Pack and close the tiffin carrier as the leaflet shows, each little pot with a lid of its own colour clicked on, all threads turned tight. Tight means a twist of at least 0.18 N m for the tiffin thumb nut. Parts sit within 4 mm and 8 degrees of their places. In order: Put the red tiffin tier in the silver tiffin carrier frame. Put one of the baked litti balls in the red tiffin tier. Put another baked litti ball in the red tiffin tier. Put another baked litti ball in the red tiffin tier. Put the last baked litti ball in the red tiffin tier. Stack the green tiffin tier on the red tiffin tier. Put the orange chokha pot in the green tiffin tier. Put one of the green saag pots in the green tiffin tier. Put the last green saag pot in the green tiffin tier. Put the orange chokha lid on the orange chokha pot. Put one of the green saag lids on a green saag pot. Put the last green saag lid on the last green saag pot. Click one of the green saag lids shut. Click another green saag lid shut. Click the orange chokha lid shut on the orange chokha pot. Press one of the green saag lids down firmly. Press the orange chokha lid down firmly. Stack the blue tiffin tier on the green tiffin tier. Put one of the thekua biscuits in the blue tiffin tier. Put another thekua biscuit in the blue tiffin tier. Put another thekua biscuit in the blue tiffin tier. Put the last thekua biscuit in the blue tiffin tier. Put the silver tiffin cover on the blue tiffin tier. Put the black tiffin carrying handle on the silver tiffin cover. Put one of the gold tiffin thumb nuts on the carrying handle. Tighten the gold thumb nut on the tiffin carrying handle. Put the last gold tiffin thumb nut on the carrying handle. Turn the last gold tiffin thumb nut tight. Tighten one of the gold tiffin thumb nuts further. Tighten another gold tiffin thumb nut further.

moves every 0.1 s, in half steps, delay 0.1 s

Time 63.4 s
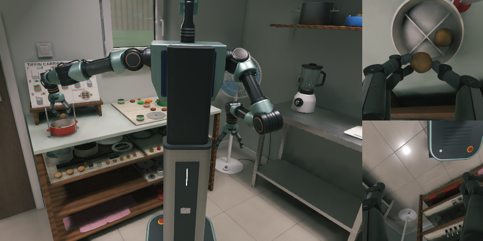C522 R572668567500600500400500495126t500425646i512574647m488574647e593599491 L323640603512599512401513492030t500523645i512476646m488477647e370564540

L500498507500486500500
L501512506500490500500
L500530500
L500544500
L501548502t500489497m500509497
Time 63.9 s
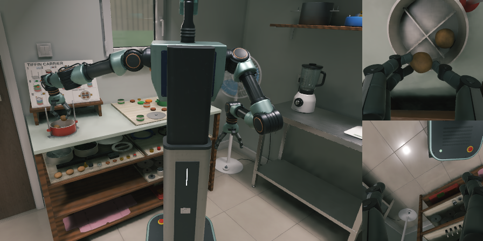C522 R572668567500600500400500495126t500425646i512574647m488574647e593599491 L323645604512599512402513485030t500523645i512476646m488477647e371569541

L504544502
L503536501
L502520499
hold
hold
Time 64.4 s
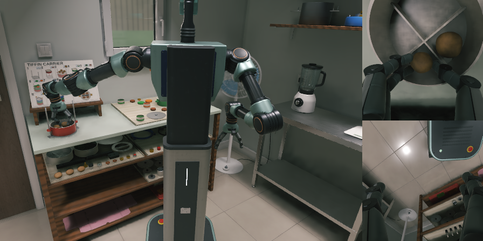C522 R572668567500600500400500495126t500425646i512574647m488574647e593599491 L323655604512599512402513485030t500524645i512477646m488478646e375578547

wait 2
Lt500504500i500501500m500501500
Lt500507500i500501500m500501500
Lt500508500i500501500m500501500
Lt500508500
Lt500506500
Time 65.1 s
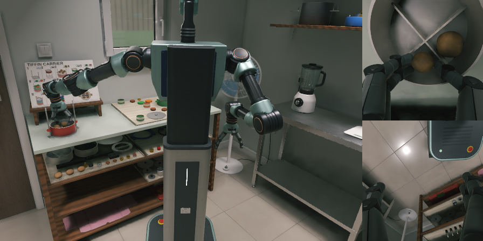C522 R572668567500600500400500495126t500425646i512574647m488574647e593599491 L323654604512599512402513485034t500529645i512477646m488478646e375577547

Lt500504501i500499500m500499500
Lt500501501i500499500m500499500
Lt500498502
Lt500496502
Lt500495502
Lt500496501
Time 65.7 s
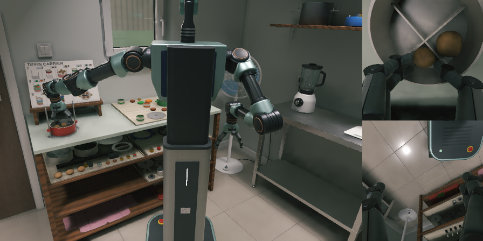C522 R572668567500600500400500495126t500425646i512574647m488574647e593599491 L323654604511599512402513485033t500527646i512476646m488478646e375577547

Lt500498499i500501500
L502496499t500500497
L502476499t500503496
L502450499t500504496
L503424498501500502500t500504499
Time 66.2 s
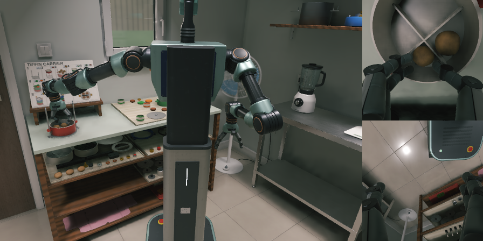C522 R572668567500600500400500495126t500425646i512574647m488574647e593599491 L322650604511599512402513485033t500527643i512476646m488477646e373574544

L503414498t500502502
L501434502
L494460509t500500502
L485480518
L480490524
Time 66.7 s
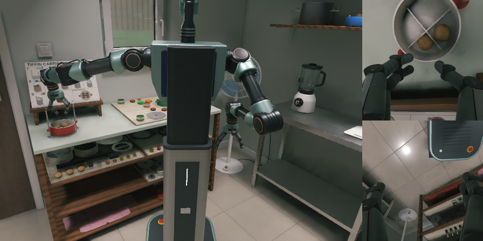C522 R572668567500600500400500495126t500425646i512574647m488574647e593599491 L320635606511599513402513485035t500529645i512476646m488477646e370566543

L484490535500492500500
L490480548498480501500
L504470556497464502500
L527464556495448503500
L544460546495438503500
